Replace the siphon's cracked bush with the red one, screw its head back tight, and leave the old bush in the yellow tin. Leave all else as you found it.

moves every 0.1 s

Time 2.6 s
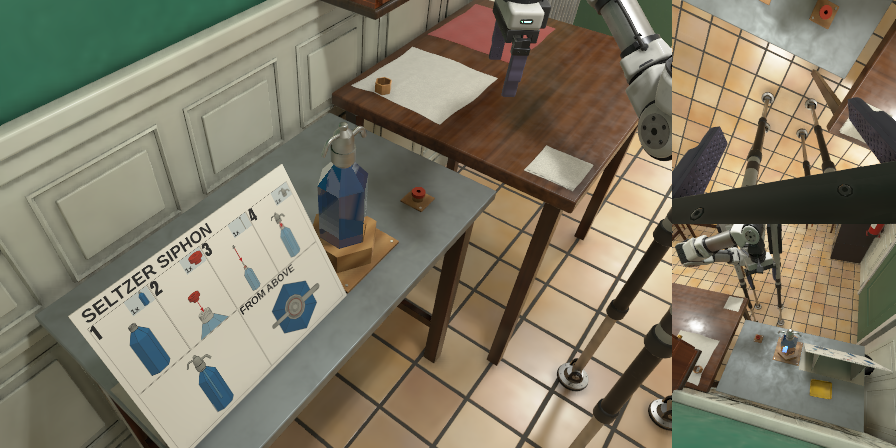C546 R566617447498600498504502600110e618594513

hold
B500501500
B501503499
B501507497
B502511495
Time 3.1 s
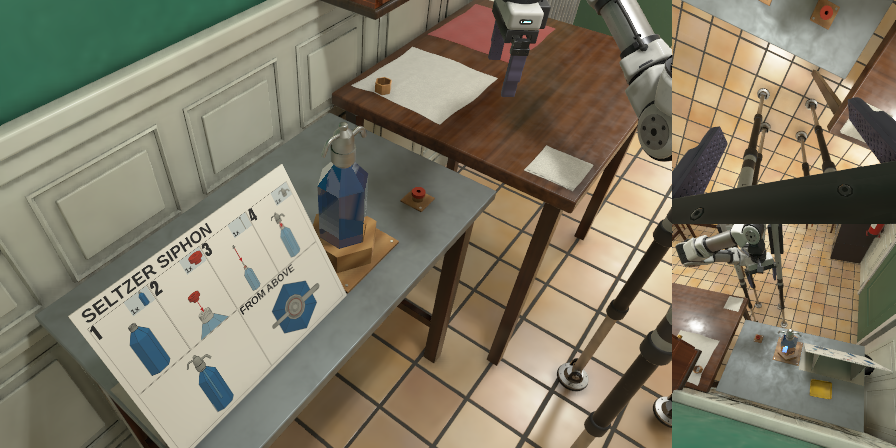C546 R566617447498600498504502600110e618594512

B502515493
B503518492
B503521490
B504524489
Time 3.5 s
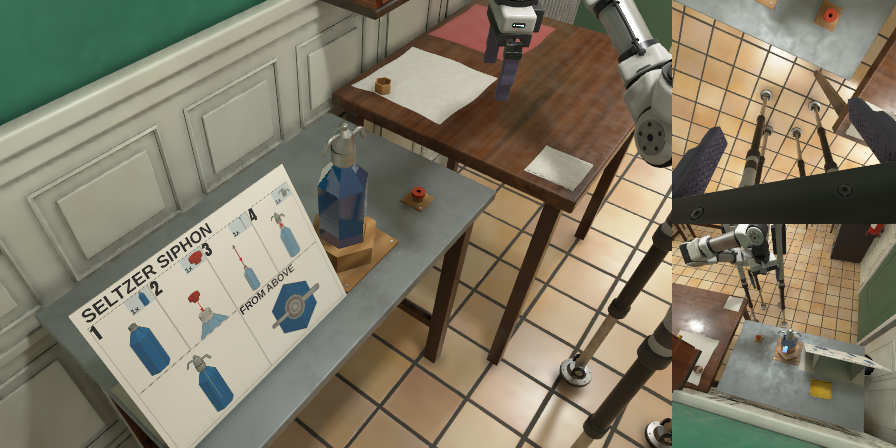C546 R563617444498600498506502600110e616594508

B505528488
B506531487
B506533485
B506535484
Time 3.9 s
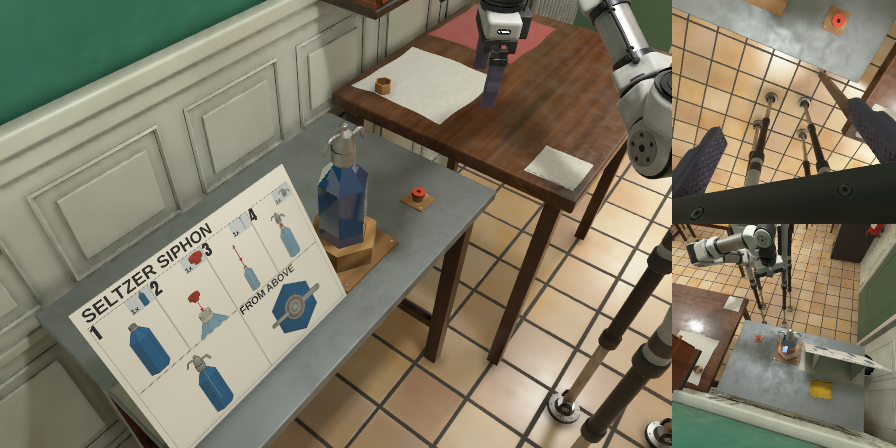C546 R557617439498600498510502599110e613594501

B506538483
B507541482
B508542481
B508544480
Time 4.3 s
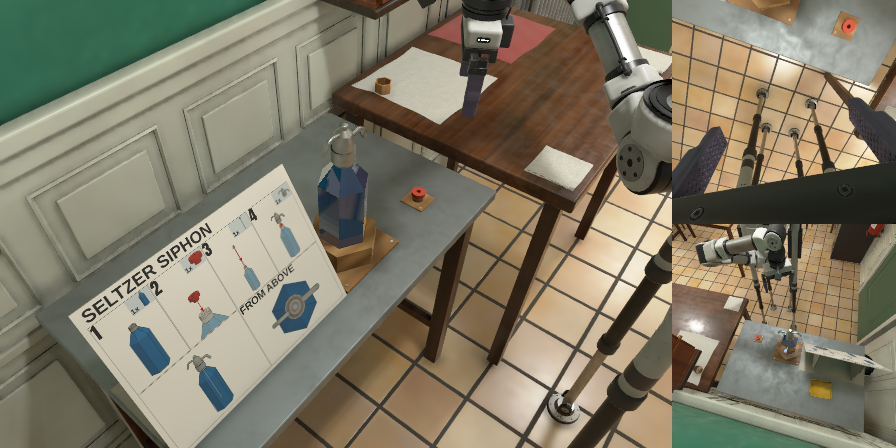C546 R549617433498600498515502599110e608594492

B508545480
B508546479
B509547479
B509548478
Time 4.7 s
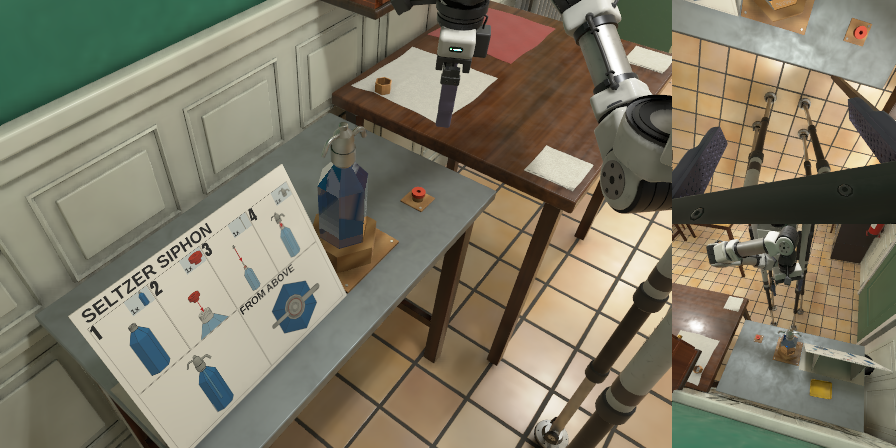C546 R539617426498600498521502598110e602594482

B509548479
B508548479
B508547479
B508547478
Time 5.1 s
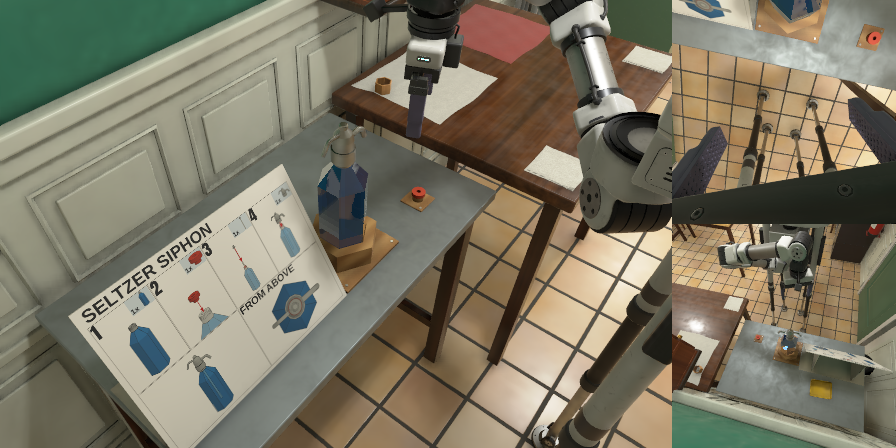C546 R529617420498600498527502596110e594594472

B509546479
B508545480
B508543481
B507542481
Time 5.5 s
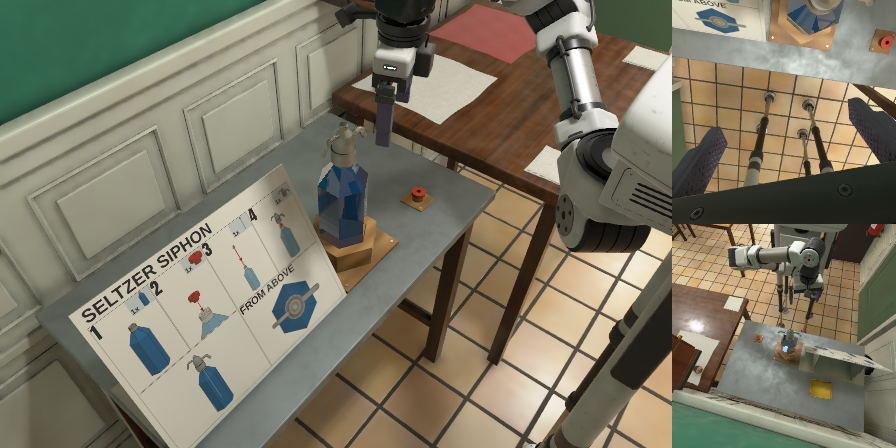C546 R518617415498600498532502595110e587594463

B507540482
B507538483
B506535484
B506533485
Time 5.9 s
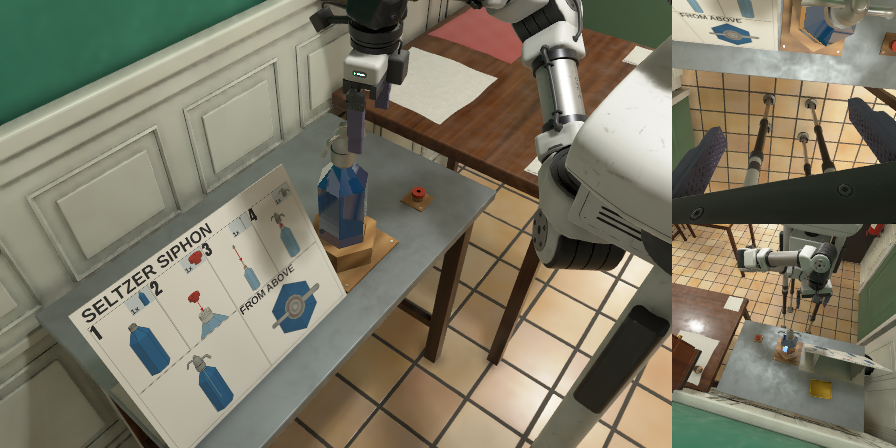C546 R509617411498600499537502593110e580594455

B505530487
B505527488
B504524489
B503521490
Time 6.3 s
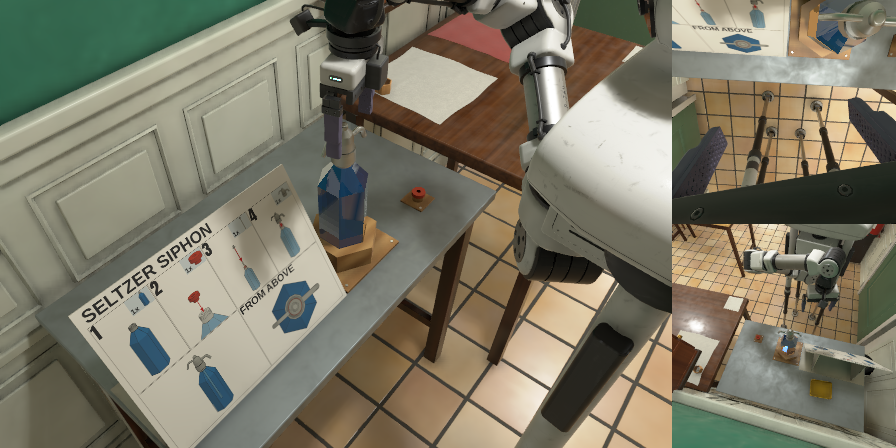C546 R503617408498600499540502592110e575594450

B503517492
B502514494
B502510496
B501507497
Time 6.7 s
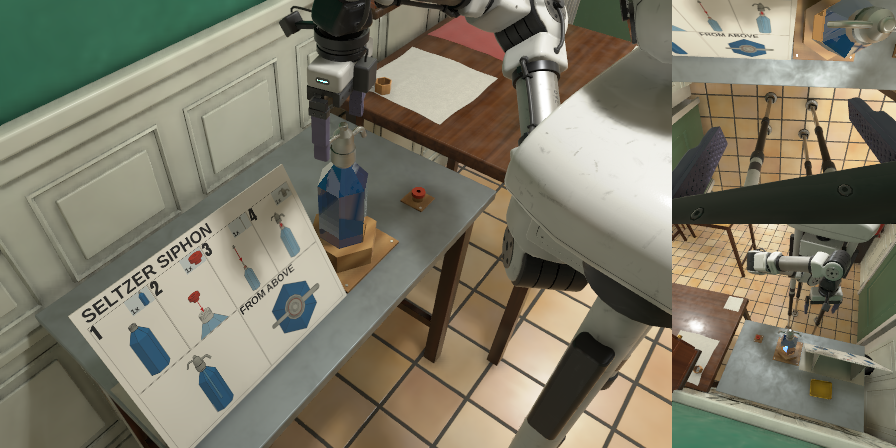C546 R499617407498600499542502591110e573594447

hold
hold
hold
R501502506500511500460
